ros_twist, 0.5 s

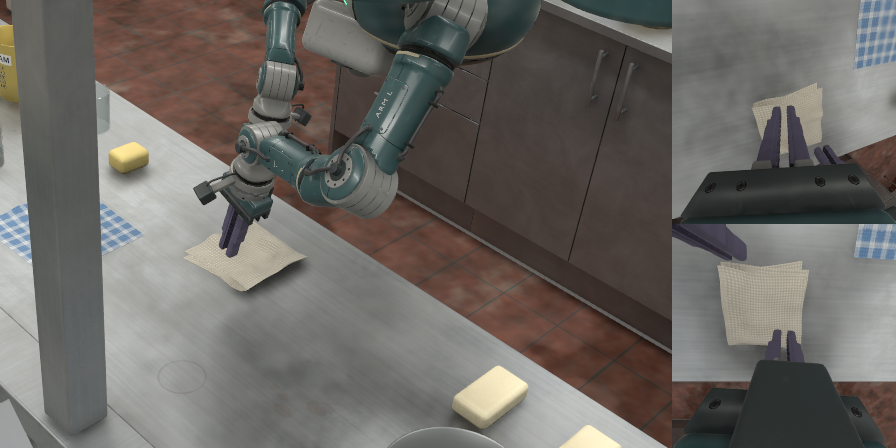R 259 -26 75, 14 8 -99, 67 -74 3, 8. L 287 93 75, 19 -20 -96, 64 -72 28, 8. Camera 226 1473 1077, -6 -82 -56, -100 1 9

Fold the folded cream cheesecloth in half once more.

right_twist: {linear: {x: 0.148, y: 0.101, z: -0.031}, angular: {x: 0.18, y: -0.10, z: -0.02}}
right_gripper: {position: 0.000}
left_twist: {linear: {x: -0.003, y: 0.019, z: -0.037}, angular: {x: -0.05, y: -0.03, z: 0.00}}
left_gripper: {position: 0.000}
